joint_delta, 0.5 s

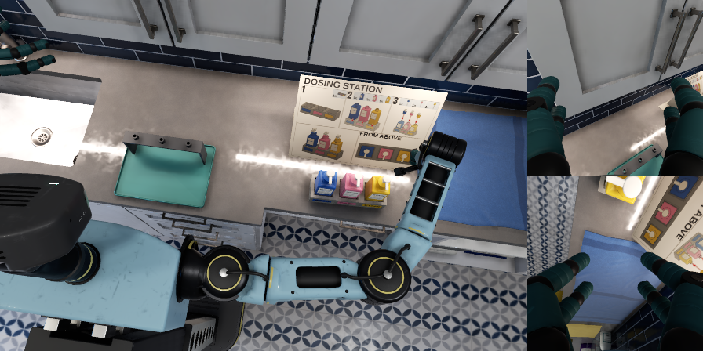R joints 92 90 -95 70 -98 75 141, 410 -688 266, 15 -22 -97, 93 35 6, 52, tips 19 -34 131, 19 34 131, -19 34 131, -19 -34 131. L joints 39 57 11 137 -103 76 -68, 453 215 601, 84 -49 -24, -50 -86 0, 112, tips 19 66 131, 19 -66 131, -19 -66 131, -19 66 131. Torso joints 919. Base. Camera 29 -307 1201, 32 4 -95, 13 -99 0

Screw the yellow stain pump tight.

R493536522493409389327501i500500500m500500500r500500500 L500500499499500500500500 B500500500
